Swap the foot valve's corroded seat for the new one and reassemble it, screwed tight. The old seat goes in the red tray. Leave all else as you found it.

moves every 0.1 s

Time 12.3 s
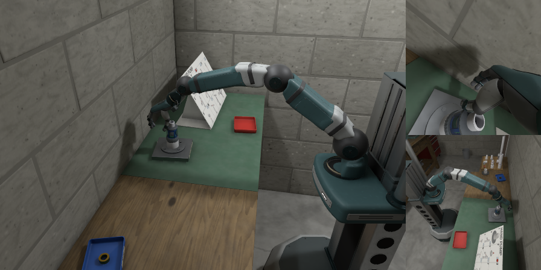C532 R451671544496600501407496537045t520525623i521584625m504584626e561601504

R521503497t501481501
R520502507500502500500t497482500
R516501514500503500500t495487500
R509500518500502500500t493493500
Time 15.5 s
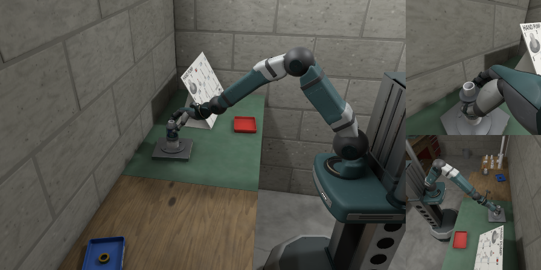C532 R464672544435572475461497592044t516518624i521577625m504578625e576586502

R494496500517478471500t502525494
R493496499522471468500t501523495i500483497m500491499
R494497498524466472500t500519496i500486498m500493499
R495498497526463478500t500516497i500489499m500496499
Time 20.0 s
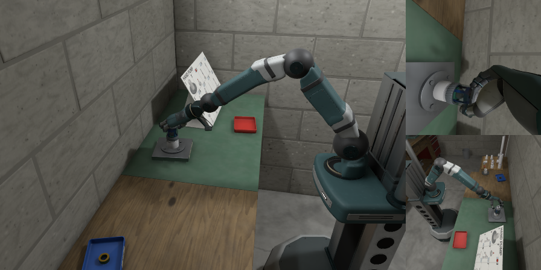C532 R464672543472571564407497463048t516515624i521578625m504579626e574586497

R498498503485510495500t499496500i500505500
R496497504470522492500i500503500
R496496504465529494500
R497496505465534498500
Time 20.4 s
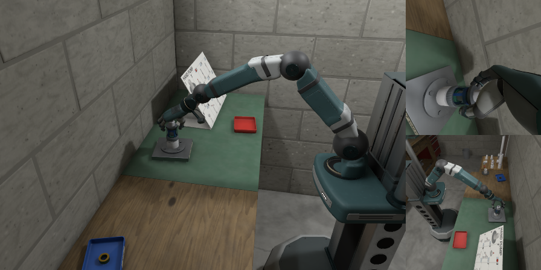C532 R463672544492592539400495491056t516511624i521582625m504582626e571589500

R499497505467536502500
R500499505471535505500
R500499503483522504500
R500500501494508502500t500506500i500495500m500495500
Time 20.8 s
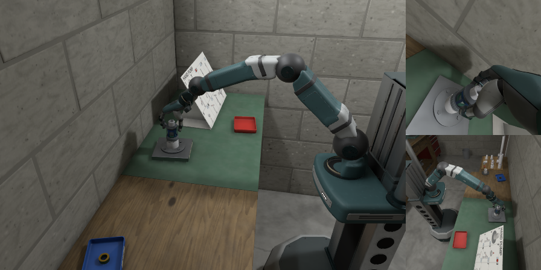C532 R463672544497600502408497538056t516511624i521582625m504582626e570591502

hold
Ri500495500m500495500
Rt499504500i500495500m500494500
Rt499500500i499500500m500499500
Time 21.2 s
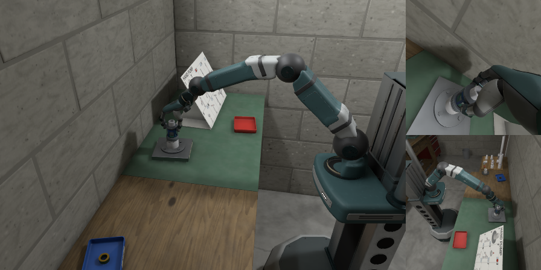C532 R463672544497600501408496540046t516516624i521577625m504577626e570591502

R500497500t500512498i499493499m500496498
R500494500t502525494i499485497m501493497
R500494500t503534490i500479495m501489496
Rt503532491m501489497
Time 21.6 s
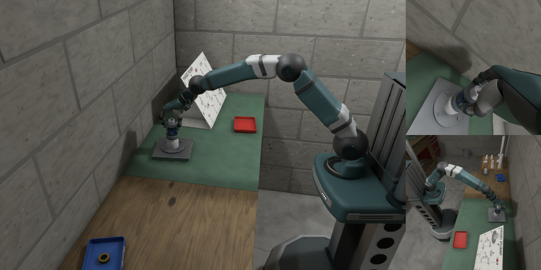C532 R463670544497600501408496539043t515519624i521576625m504576625e570591502

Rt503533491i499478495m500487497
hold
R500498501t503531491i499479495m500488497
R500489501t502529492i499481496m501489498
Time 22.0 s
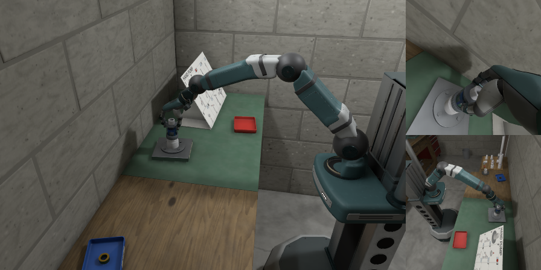C532 R463670544497600502408496539042t516518624i521575625m504576625e570591502

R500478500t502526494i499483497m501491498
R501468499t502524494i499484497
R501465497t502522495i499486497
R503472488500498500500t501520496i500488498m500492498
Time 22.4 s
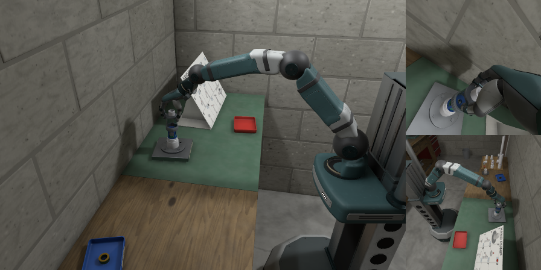C532 R463658544497600501408496539042t516518624i521574625m504576626e573588501

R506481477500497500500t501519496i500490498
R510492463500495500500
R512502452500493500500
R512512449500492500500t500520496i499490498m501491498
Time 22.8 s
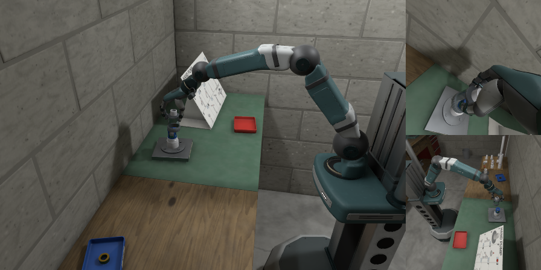C532 R467653529496600502405496532041t516519624i522573625m503576626e579582494

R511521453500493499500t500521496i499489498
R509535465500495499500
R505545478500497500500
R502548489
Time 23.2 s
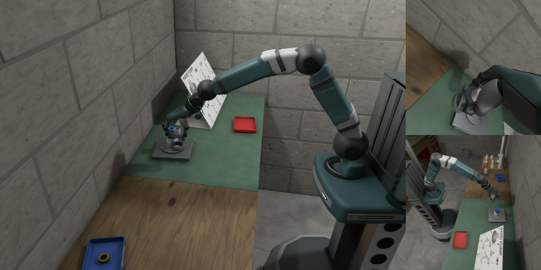C532 R471668514496600501403496524041t516519624i522573625m503577626e580580490

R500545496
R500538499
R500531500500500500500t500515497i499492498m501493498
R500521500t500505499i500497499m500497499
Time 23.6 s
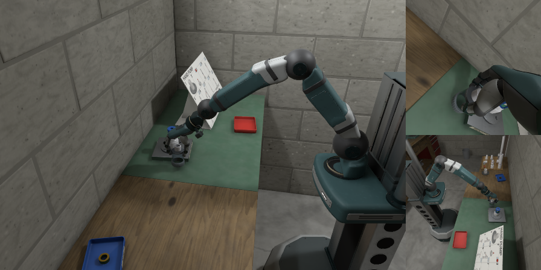C532 R471685513496600501403496524041t516519624i521573625m503577626e573585491

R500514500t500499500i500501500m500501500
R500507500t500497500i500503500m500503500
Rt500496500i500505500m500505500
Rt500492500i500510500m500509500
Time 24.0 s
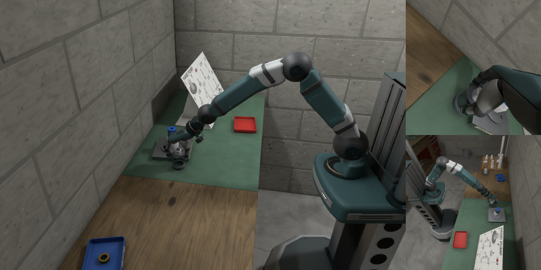C532 R471689513496600501403496524048t516515624i522577625m503580626e572586492

Rt500494500i500507500m501505500
Rm501502500
R500498500
R500489500m500499500
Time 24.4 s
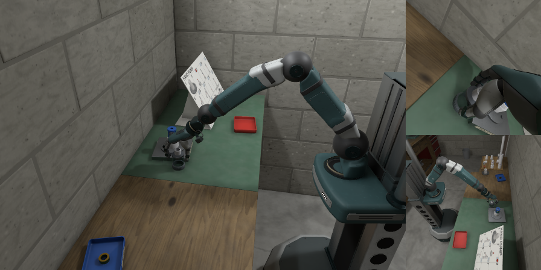C532 R471688513496600501403496524060t516510624i522584625m504585626e572586492

R500477500
R501464500
R500455502
R497457510500502500500
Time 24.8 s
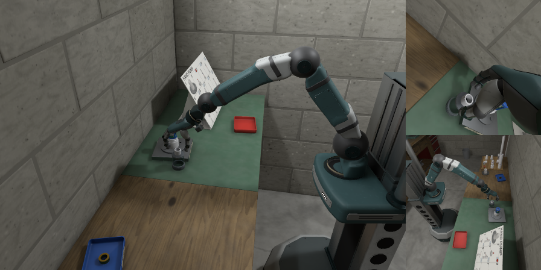C532 R471674513496600501403496524060t516509624i522584625m504584626e578582490

R494466521500504499500t500501500i499499500
R491481535500505499500t500507500i499495500m500497499
R488493546500507500500t500501500i500499500m500499499
R487499550500508500500t500509500i500494500m500496500
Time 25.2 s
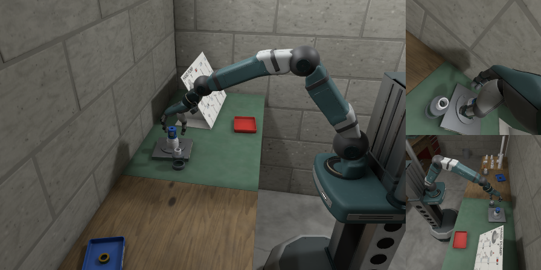C532 R467664527497600501405496532054t516513624i521581625m504582625e576583495

R489500546500507500500t499499500i500501500m500499500
R492500537501505501500i500501500
R495500526501503501500
R498500514
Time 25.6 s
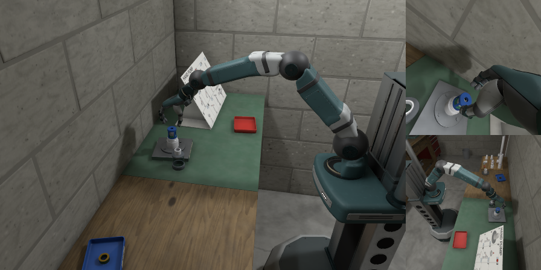C532 R463664543497600501408496539053t515513624i521581625m504581625e572589501

R499500505500501500500
hold
hold
hold
hold
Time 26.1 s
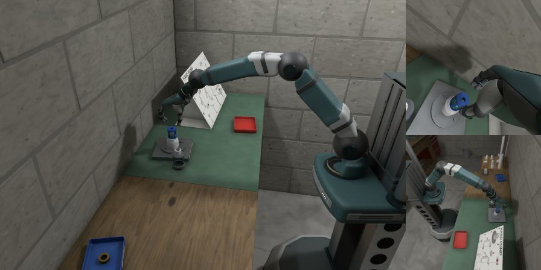C532 R463664544497600501408496540054t515512624i521581625m504581625e571590502

hold
R501510500t500503500i500498500m500499500
R501520500t501511499i500493500m500497500
R500521501t500505500i500495500m500495500
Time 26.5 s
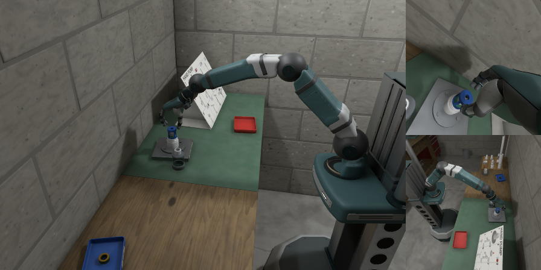C532 R463670544497600501408496540045t515518624i521577625m504580625e570590502

R500516501t500504500m500498500
R501508500t501513498i500491499m500494499
Rt500503500i500495500m500496500
Rt500498500i500499500m500496500
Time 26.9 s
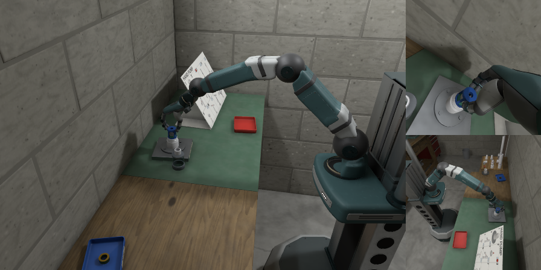C532 R464673544497600501408496540036t516523624i521574625m504574624e569591502

R500500500i500501500m500496501
Rm500496500
Rt500503500i500498500m499500500
R500499500t501515498i500490499m500497499
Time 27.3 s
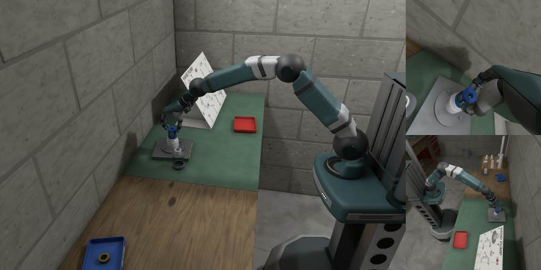C532 R464673544497600501408496540036t515521624i521573625m504572625e569591502

R500491500t501516497i500489498
R500481500t501515497i499490498m501495499
R502473499t501517496i499488497m500494498
R505471497t501519495i499486497m500493498
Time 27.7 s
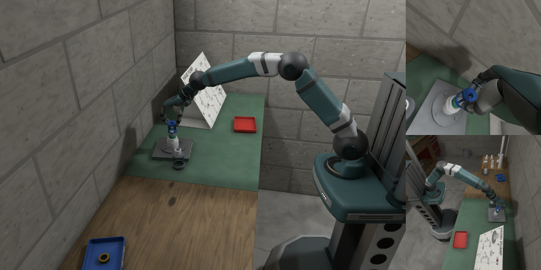C532 R464664544496600501408496540033t515523624i521572625m504571625e571589502

R516479492m500494498
R527490486500499500500t502521494i499485496m501492498
R536498481
R541505478
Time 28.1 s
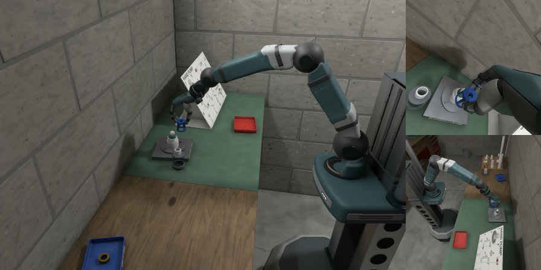C532 R477661537496600502408496539033t516523624i521571625m504570625e581581497

R541513478500499499500t502523494i500484496
R538521480500499499500t502525493i500483496m500492498
R527532485t502524493
R516541491t502522494i499485496
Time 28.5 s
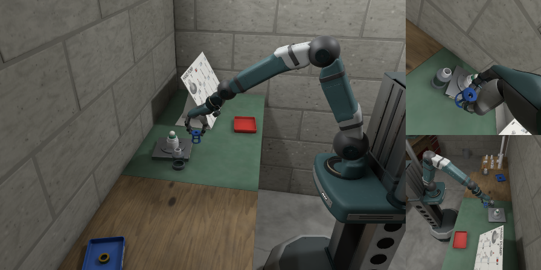C532 R490669530496600502408496538032t515523624i522571625m504570625e591575492

R507543496t501521495i499486497m501493498
R502538499t501519495i499487497m501494498
R501531500t501518495i499488497
R500526500t501513497i499491498m500496499
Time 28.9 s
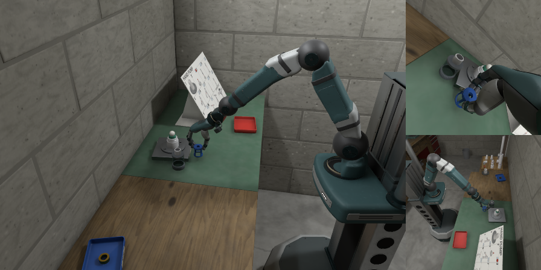C532 R492686529497600501408496538033t515523624i522571625m504570625e585578495

R500518500t500504499i500497499m500498499
R500512500t500499500i500501500m500501500
Rt500497500i500503500m500503500
R500501500t500496500i500505500m500505500
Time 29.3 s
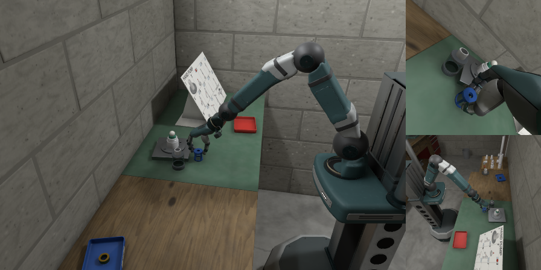C532 R492692529497600501408496538038t515520624i522573625m504572625e581580496

Rt500492500i500509500m500509500
Rt500494500i500506500m500506500
Rt500497500i499502500
R500498500
